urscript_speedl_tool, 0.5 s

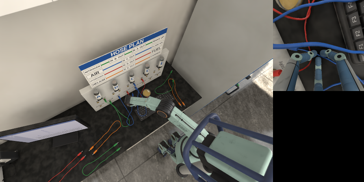R -22 1200 492, 12 94 31, -32 33 -89, 11, tips 0 -13 146, 12 7 146, -12 6 146. Base. Camera 1216, 1 89 46, 100 -1 0

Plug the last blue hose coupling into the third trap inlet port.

speedl(in_tool([0.000, 0.001, 0.002, 0.00, 0.00, 0.00]), a=5)
rq_move(255)
set_thumb([0.000, 0.017, 0.000])
set_index([-0.012, -0.008, 0.000])
set_middle([0.011, -0.007, 0.000])
set_base([0.000, 0.000, 0.000])
